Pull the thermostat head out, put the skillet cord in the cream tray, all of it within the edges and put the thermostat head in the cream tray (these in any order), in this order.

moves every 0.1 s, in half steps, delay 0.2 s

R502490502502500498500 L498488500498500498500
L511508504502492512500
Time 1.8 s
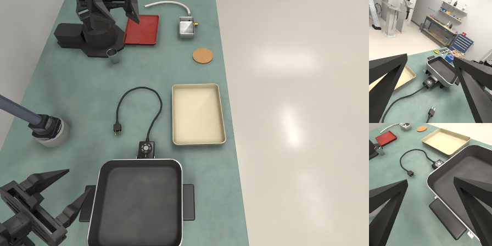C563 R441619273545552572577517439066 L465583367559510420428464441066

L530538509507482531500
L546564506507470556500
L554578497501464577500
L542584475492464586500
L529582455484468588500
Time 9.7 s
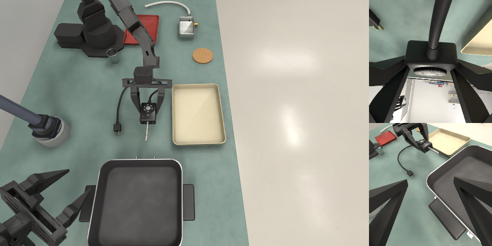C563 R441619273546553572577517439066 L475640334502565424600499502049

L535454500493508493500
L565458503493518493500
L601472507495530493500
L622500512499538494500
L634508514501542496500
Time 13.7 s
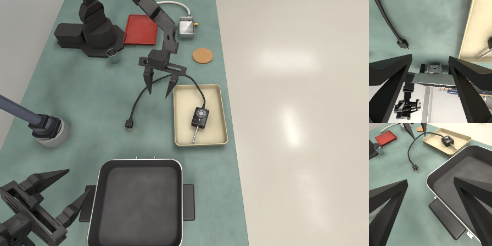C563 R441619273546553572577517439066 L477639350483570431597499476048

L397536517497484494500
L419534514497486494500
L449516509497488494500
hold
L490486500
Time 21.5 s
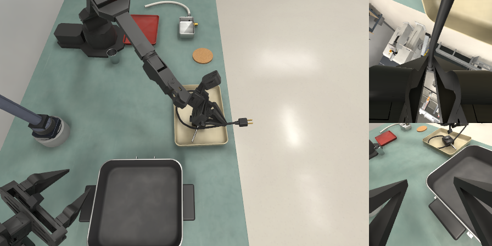C563 R441619273546553572577517439066 L535643328581548467513540590006

L459470487491478532500
L477466482488476535500
L483470481486474537500
L483482481489474540500
L481494483491474540500
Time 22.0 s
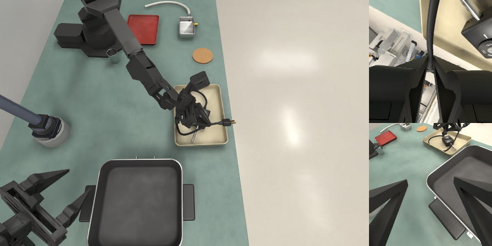C563 R441619273546553572577517439066 L521645327572565477491542590006

L483496483490472538500
L487504486489468528500
L492518489486464515500
L498528490487462504500
L500530490489466498500
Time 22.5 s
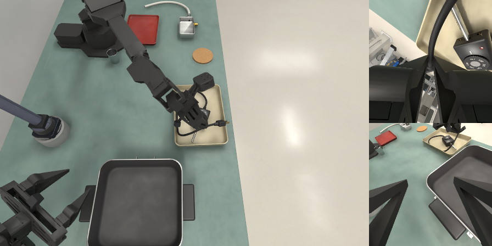C563 R441619273546553572577517439066 L518647325557581486463541583006

L505520491493474495500
L505504493495486495500
hold
hold
L503480491497500496514
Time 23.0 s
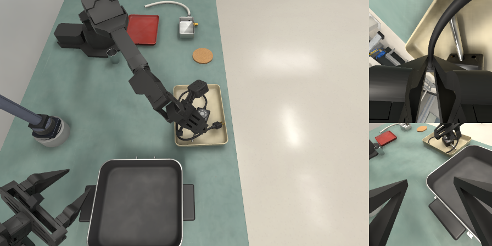C563 R441619273546553572577517439066 L518655325558581493447544572006

hold
hold
hold
hold
L505462493
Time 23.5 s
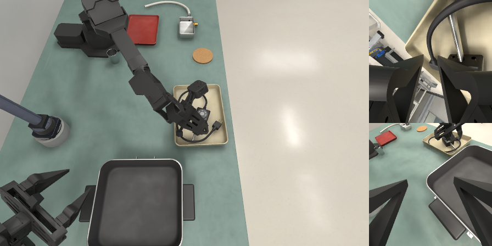C563 R441619273546553572577517439066 L518655325558581494447544572020

L505436495
L506404497
L504372501
L499352506495506493500
L488340514496516487500
L477342522497526482500
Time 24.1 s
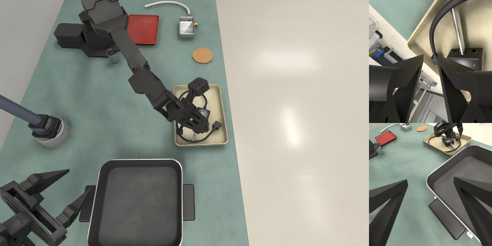C563 R441619273546553572577517439066 L518651326557582496446541574020

L465360534501534480500
L458378538503540479500
L456388540504542477500
L454390542504544477500
L451394545504544477500
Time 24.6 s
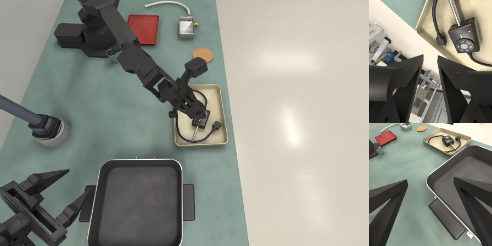C563 R441619273546553572577517439066 L514635330560579491461539583020

L449394545505544479500
L449396545505544479500
L450400543505542479500
L452404543505542479500
L456412542503538481500
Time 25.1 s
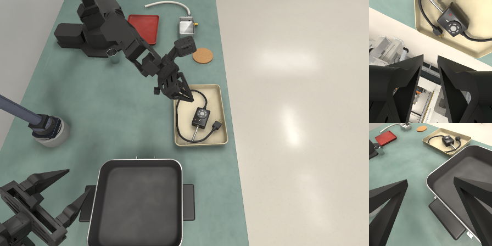C563 R441619273546553572577517439066 L506626338563575480488534593020

L462420539501534484500
L473432533500524486500
hold
hold
hold
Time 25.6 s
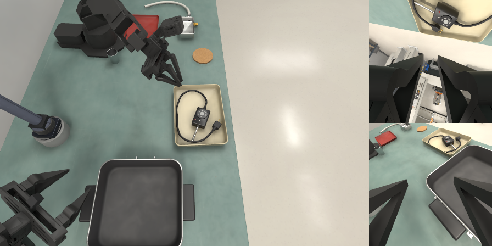C563 R441619273546553572577517439066 L497616345562572469517526595020

hold
hold
hold
hold
hold
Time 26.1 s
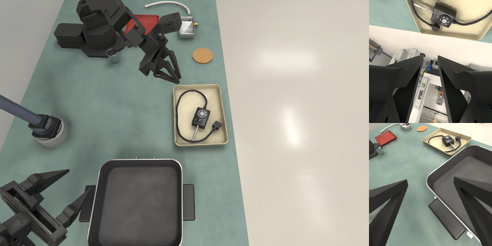C563 R441619273546553572577517439066 L496615346562571468520525595020

hold
hold
hold
hold
hold
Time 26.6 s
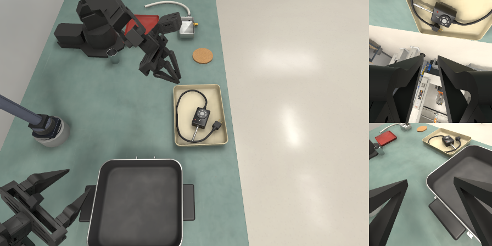C563 R441619273546553572577517439066 L496615346562571468520525595020

done
